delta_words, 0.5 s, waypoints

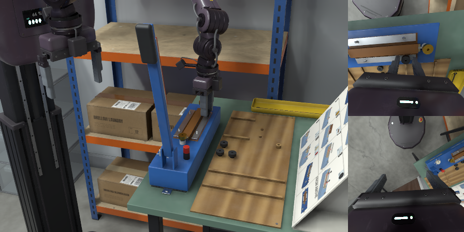R -232 352 843, 0 100 0, 72 0 69, 110. L 87 589 1171, 0 100 0, 46 0 89, 34. Base. Camera 676, -1 46 89, 100 3 0

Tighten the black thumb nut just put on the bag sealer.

R right 0 tipaway 0 L right 0 ccw 36 close 21
